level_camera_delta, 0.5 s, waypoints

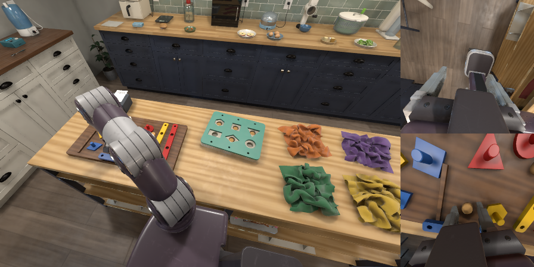R -401 704 471, -1 100 7, 97 -1 24, 44. L -415 565 -226, 0 100 0, 21 0 98, 94. Base. Head -78 51. Camera 752, 0 78 62, 100 0 0

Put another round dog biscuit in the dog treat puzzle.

R500506499500499500478 L500500500 B500500500
